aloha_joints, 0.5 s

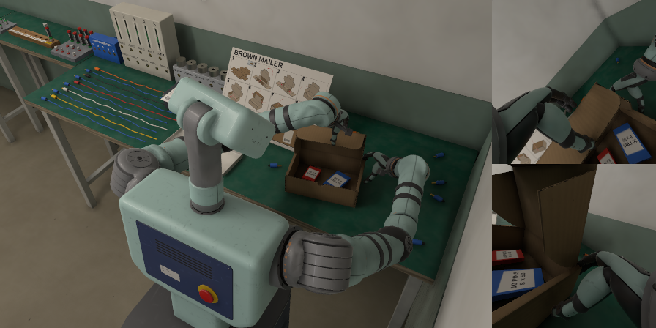R joints 52 28 -13 52 102 -72 -8, 647 -168 56, -9 52 -85, 85 49 21, 68, tips 13 -1 104, 17 79 105, 3 80 105. L joints 82 9 -44 77 62 -116 99, 585 -84 227, 11 -1 -99, -99 3 -11, 60, tips 13 -3 105, 18 -75 105, 4 -75 105. Torso joints 237. Base. Camera -354 -361 1037, 60 40 -70, 51 -86 -5
[1.434, 0.152, -0.766, 1.336, 1.075, -2.025, 1.723, 0.74, 0.013, -0.003, 0.105, 0.018, -0.075, 0.105, 0.004, -0.075, 0.105, 0.911, 0.490, -0.222, 0.912, 1.782, -1.257, -0.132, 0.84, 0.013, -0.001, 0.104, 0.017, 0.079, 0.105, 0.003, 0.080, 0.105, 0.237, 0.000, 0.000, 0.000]

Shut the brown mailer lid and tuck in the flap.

[1.334, 0.142, -0.825, 1.443, 1.015, -2.050, 1.804, 0.60, 0.013, -0.010, 0.105, 0.018, -0.070, 0.105, 0.003, -0.073, 0.105, 0.913, 0.489, -0.222, 0.907, 1.783, -1.257, -0.135, 0.84, 0.013, -0.001, 0.104, 0.017, 0.079, 0.105, 0.004, 0.080, 0.105, 0.237, 0.000, 0.000, 0.000]
